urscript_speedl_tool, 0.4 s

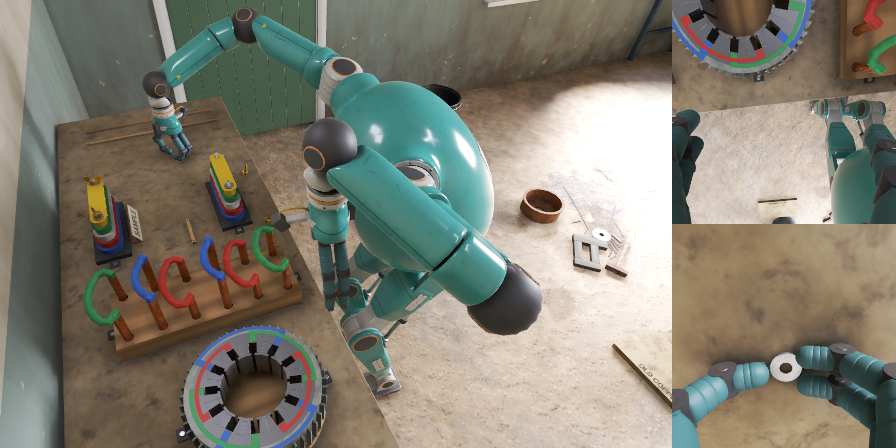R -466 846 1147, 0 100 -1, 89 0 -46, 19, tips 0 -19 129, 12 16 130, -12 16 131. L 2 575 491, 0 100 0, -25 0 97, 126, tips 0 75 145, 12 -74 147, -12 -74 147. Base. Camera 846, 2 70 71, 100 -3 0

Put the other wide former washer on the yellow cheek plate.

speedl(in_tool([0.000, 0.000, 0.000, 0.00, 0.00, 0.00]), a=5) # right
rq_move(255) # right
set_thumb([0.000, 0.008, -0.003]) # right
set_index([0.000, -0.004, -0.001]) # right
set_middle([0.000, -0.004, -0.001]) # right
speedl(in_tool([0.000, 0.000, 0.000, 0.00, 0.00, 0.00]), a=5) # left
rq_move(0) # left
set_thumb([0.000, 0.000, 0.000]) # left
set_index([0.000, 0.000, 0.000]) # left
set_middle([0.000, 0.000, 0.000]) # left
set_base([0.000, 0.000, 0.000])
